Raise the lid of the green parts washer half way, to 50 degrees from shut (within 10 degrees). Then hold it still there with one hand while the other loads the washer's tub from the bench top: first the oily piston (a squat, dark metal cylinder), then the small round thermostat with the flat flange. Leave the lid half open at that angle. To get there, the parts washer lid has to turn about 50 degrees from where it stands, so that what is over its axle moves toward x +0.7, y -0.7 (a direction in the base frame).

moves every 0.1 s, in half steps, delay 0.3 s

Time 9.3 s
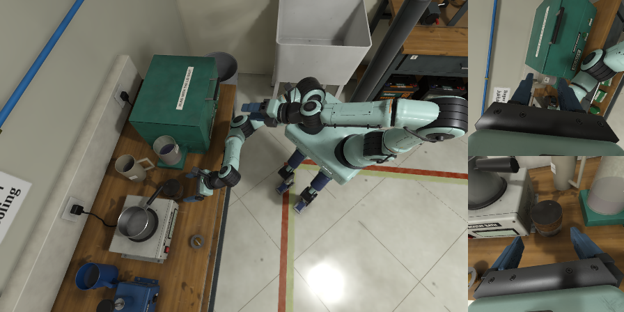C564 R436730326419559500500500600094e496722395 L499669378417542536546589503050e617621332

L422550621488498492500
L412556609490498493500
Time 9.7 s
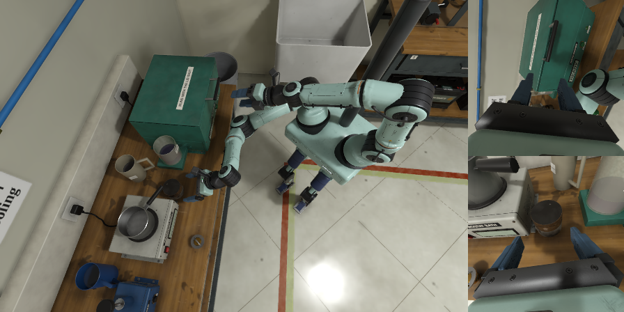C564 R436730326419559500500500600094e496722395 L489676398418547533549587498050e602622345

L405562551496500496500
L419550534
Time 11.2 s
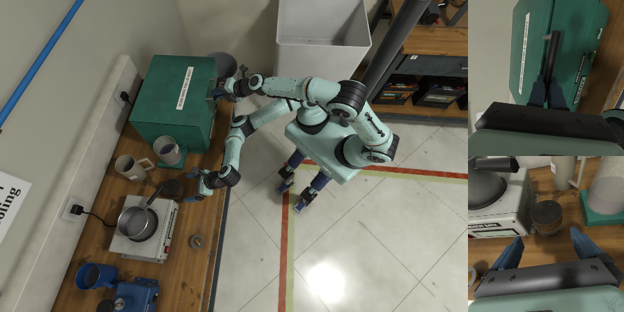C564 R436730326419559500500500600094e495722395 L466690416420552529553585493013e573637361

R496500502500496497492 L501484501500500506500
R489500506500490494500 L499462501500500511500
R480500509501486490500 L493426502502500521500
R478500512502482489500 L487388502502500532500e546470535
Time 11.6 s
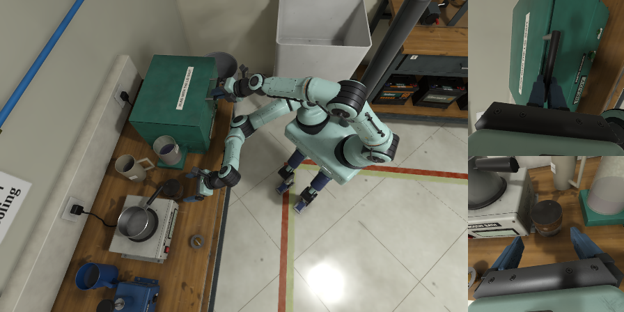C564 R436730326419559500500500600094e496722395 L466690416420552529553585493013e573637361

R475500512502480489500 L477362504504500539500e544472538
R474504514501478487500 L469362504504500539500e529482525
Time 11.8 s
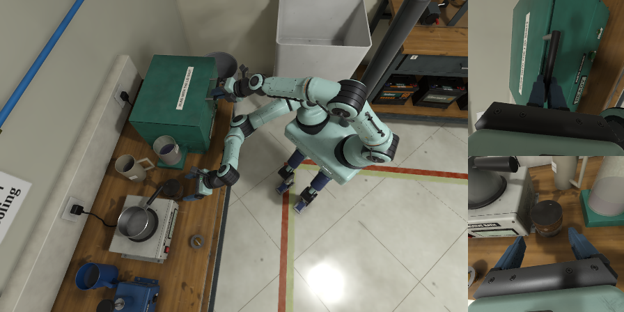C564 R435730326420560498498500600086e495722395 L466690416419551529552585493013e573637361

R472504512501480487500 L459360506504500539500e507496504
R472504512501482487500 L452364507506500541500e487508491
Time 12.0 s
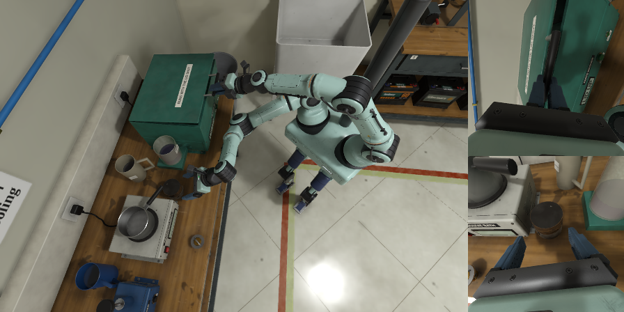C564 R434730327422562496494500600086e495721397 L465684416416546529547588494014e576635362

R472506507501486490500 L444368507506500541500e470520488
R465508505501488490500 L438370508504500542500
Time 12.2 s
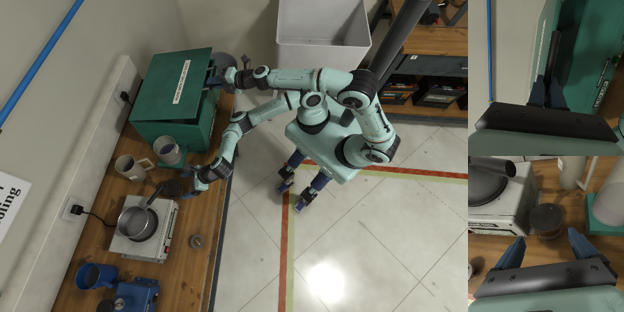C564 R431730328425565490487499599086e494721399 L463671416411535530536593496013e580633365

R459510500501492490500 L427366511506500544500
R452514496502494489500 L421374511506500544500
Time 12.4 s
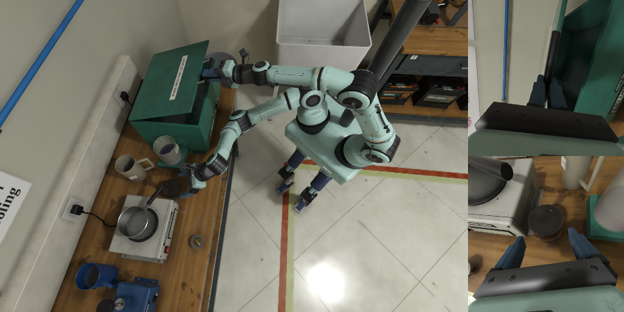C564 R429730329428568487482500598086e493720401 L460662417409527530527596497013e579633365

R453514492 L418384511504500542500
R459512491503498491500 L417396510504500539500
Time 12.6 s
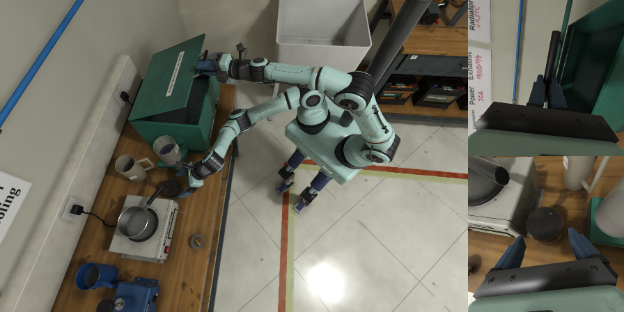C564 R427731329430570485479500598086e493720402 L456652417406517531517598498014e578634365

R469508493 L430418508504498531500
R479506496501500496500 L443446502504498523500
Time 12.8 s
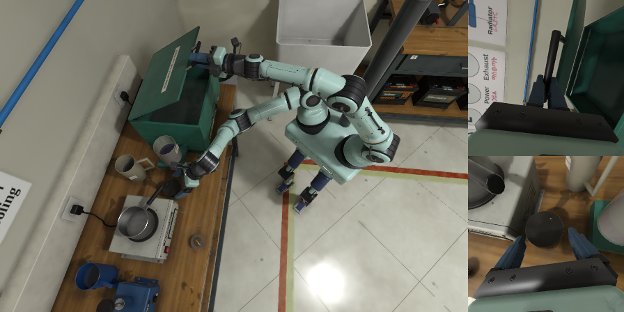C564 R423732329432572485478500598086e492718401 L450643418405506531507600499013e574637366

R486504498500500497500 L459464500502498516500e467564559
R490504499 L470470502502498516500e473556549
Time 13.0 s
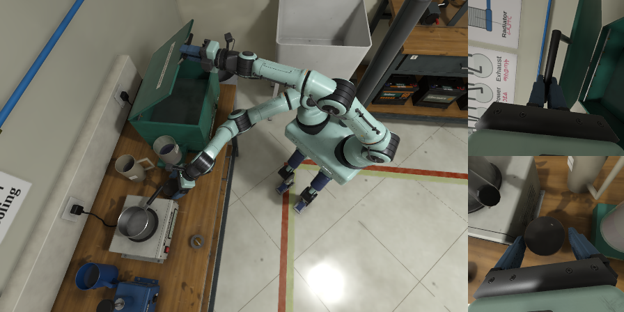C564 R420733328434573485477500597086e493716399 L444635419405496531496600500013e568642368

L477476504e480544539
hold
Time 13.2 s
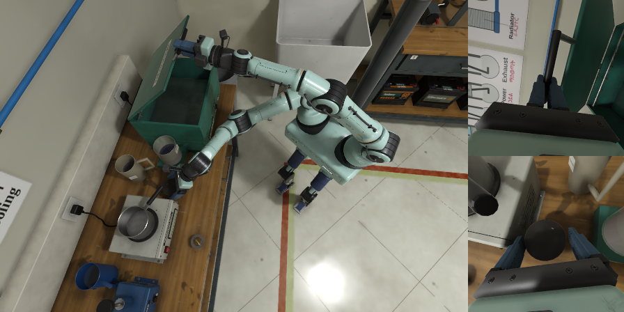C564 R418733328435574485477500597086e493714397 L441631419405492531492600501013e565647372

R499500499
hold
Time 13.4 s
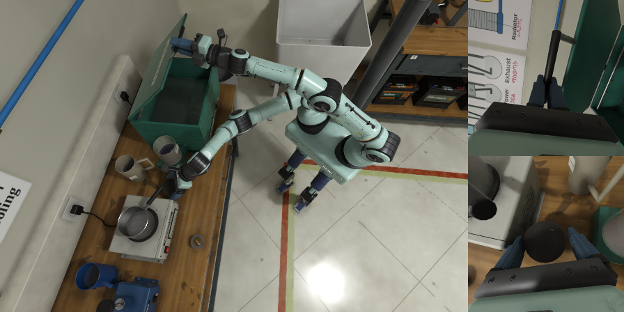C564 R417733328435574485477500597086e493714397 L439629420406489531489599501013e563651376

L494494500
R500500500500500500460
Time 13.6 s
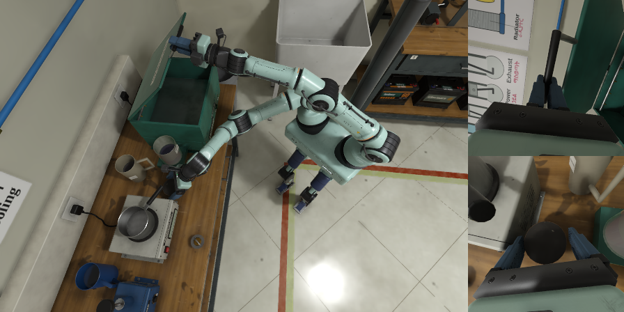C564 R417734327435574485477500597086e493714397 L438628420406488531488599501013e563653378

R500500500500500500460
R500500500500500500490
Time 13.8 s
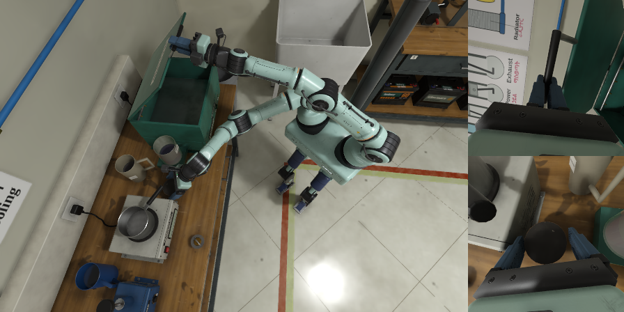C564 R417734327435574485477500597086e493714397 L438628420406488531488599501013e563653378

R500500500500500500490
R500500500500500500490
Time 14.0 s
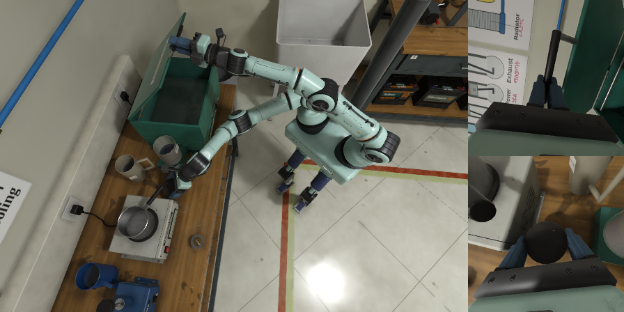C564 R417734327435574485477500597075e493714397 L438628420406488531488599501013e563653378

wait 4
R504474504
R510446510500502503500
R521410522499504507500
R531390532498506511500
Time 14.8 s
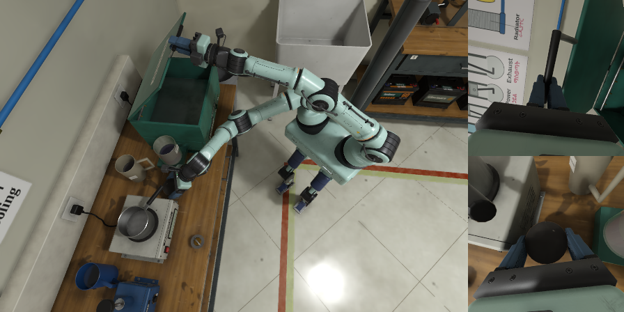C564 R417734327435574485477500597075e493714396 L438628420406488531488599501013e563653378

R537376546496508516500
R539370555495510520500e486474544
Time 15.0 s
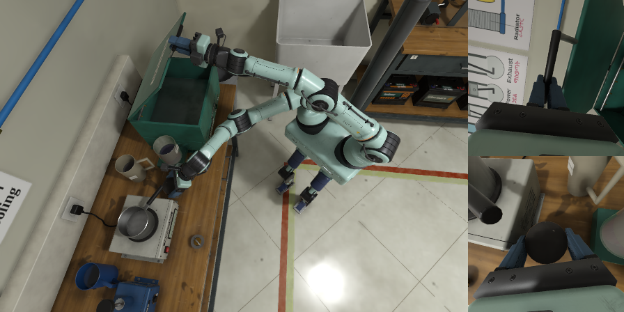C564 R418730328435574485478500597075e493713397 L438628420406488531488599501013e563653378

R530364567494514524500
R521366574492518529500
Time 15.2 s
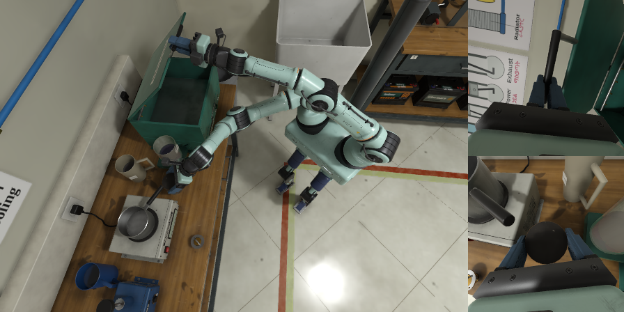C564 R420721330432572486479500598075e492710399 L438628420406488531488599501013e562653378

R507366583494520533500
R497370591495522534500
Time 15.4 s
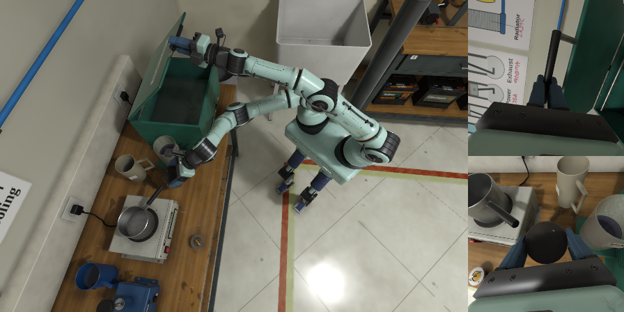C564 R423711335428568487482500598075e490708402 L438628420406488531487599501013e562653378

R490376601498524537500
R486384608500524538500
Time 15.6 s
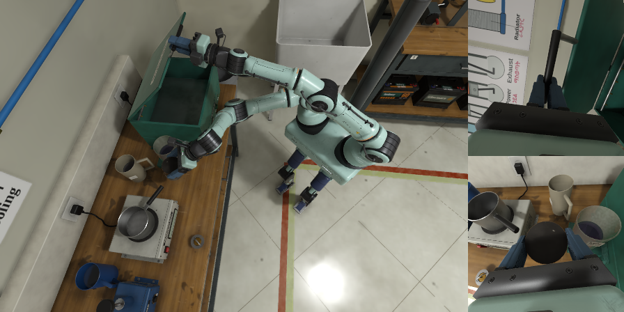C564 R425701340423562489486501599075e489705406 L438628420406488531487599501013e562653378

R483398621503526538500e497474571
R480412627505524538500
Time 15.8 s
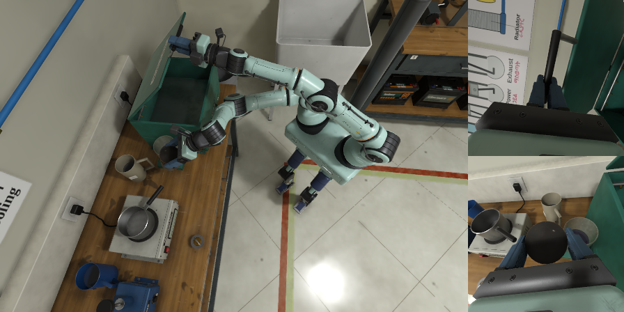C564 R425691347417555493492501600075e489702410 L438628420406488531487599501013e562653378

R479434628508522532500
R478454620508520527500
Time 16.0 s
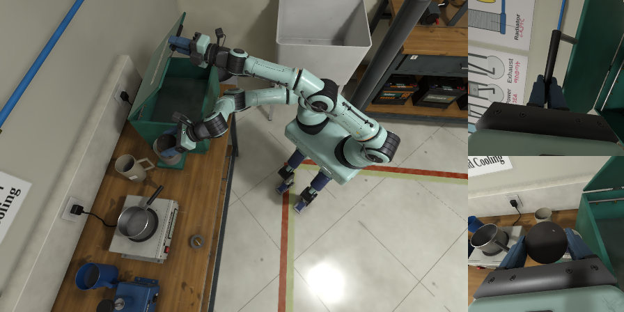C564 R424682356411546499499500600075e488699415 L438628420406487531487599501013e562653378

R484474584
R492486547
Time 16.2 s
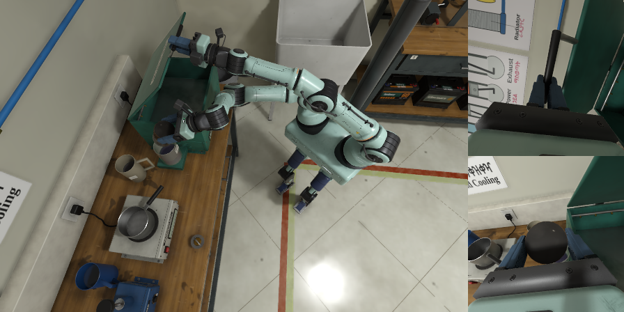C564 R422675366407537505505499600075e488697421 L438628420406487531487599501013e562653378

hold
R499498504
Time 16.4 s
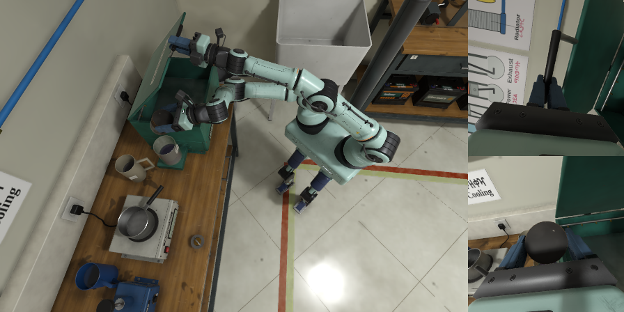C564 R420672375405530511511497599075e488696428 L438628420406487531487599501013e562653378

hold
hold
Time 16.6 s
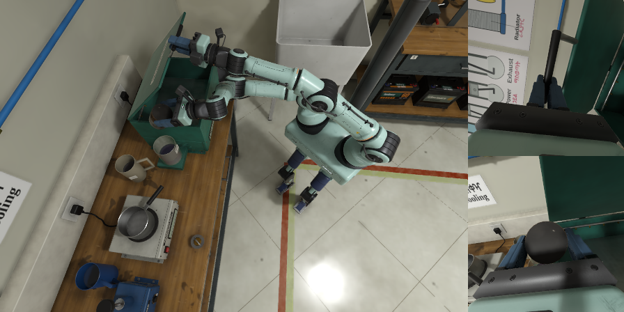C564 R420671379405528513513497599075e489696431 L438628420406487531487599501013e562653378

R497504533504508504500
R494508565507514507500
R483524600507518507500
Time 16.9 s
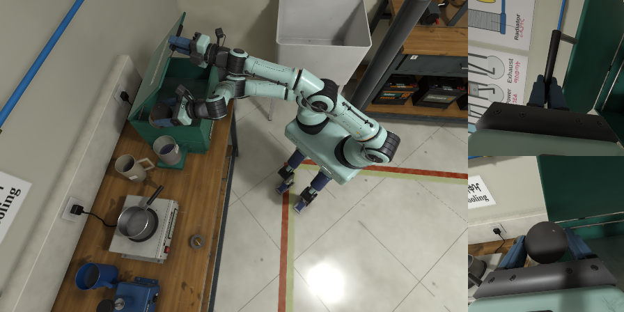C564 R420671379405528513513497599075e489696432 L438628420406487531487599501013e562653378

R475542617506514503500
R471560624501506496500
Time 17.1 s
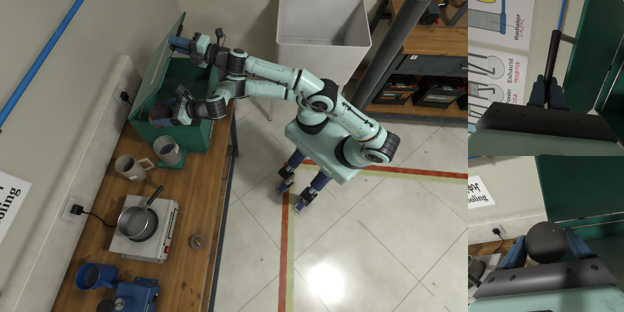C564 R419671379405528514513497599075e489696432 L438628420406487531487599501013e562653378

R476570625495494490500
R493572625490482485500e550572613
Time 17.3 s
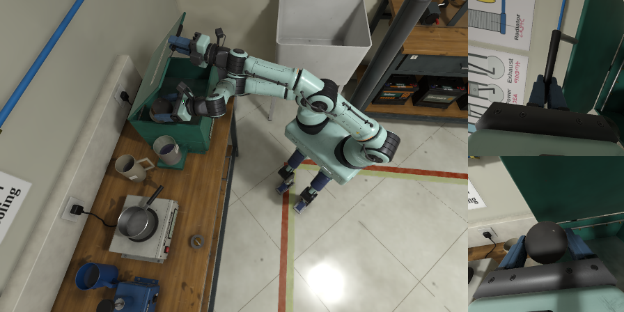C564 R418673388405525520519494598075e489697436 L438628420406487531487599501013e562653378

R512568624484476479500
R534558619485474475500
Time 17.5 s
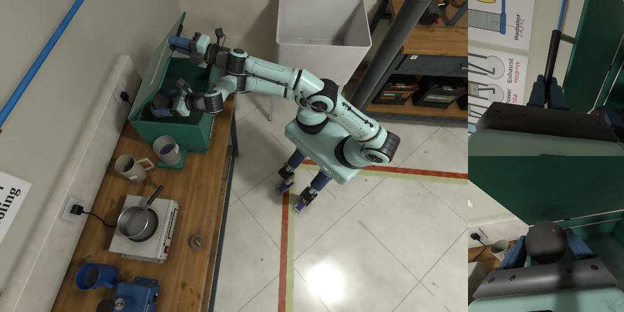C564 R416678398406526522521493598075e491701443 L438628420406487531487599501013e562653378

R543548612488478472500e574520611
R543538595493482466500e567480598
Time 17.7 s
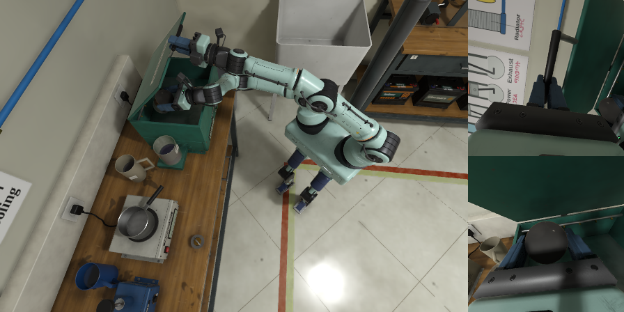C564 R415684408406531516516496599075e495706452 L438628420406487531487599501013e562653378

R536532578496486461500e555448582
R526530560499492458500e539432555
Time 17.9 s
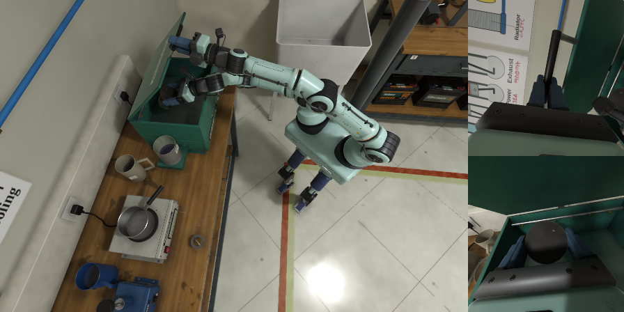C564 R417688417408538508508499600075e500712461 L438628420406487531487599501013e562653377

R517534549500496456500e524430536
R508542538503498459500e512446517 Le497510509
